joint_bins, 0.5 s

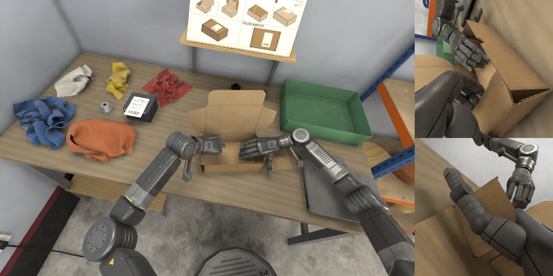R joints 61 29 -51 62 120 -68 -98, 577 -83 -11, 19 52 -83, -20 85 49, 29, tips 114 58 39, 22 106 124, 7 98 126, -13 87 121, -32 102 104. L joints 71 38 -59 91 82 -58 -64, 594 107 62, 52 -3 -85, 10 99 2, 62, tips 14 -3 125, 21 -81 126, 2 -80 123, -13 -73 122, -27 -75 109. Torso joints 197. Base. Camera 211 215 734, 54 -14 -83, -16 -99 6

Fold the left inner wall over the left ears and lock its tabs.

128 128 128 129 128 128 128 72 128 128 128 128 128 128 128 128 128 128 128 128 128 128 128 102 143 141 138 137 165 103 115 128 127 128 128 129 127 128 128 128 128 128 128 128 128 128 128 128 128 128
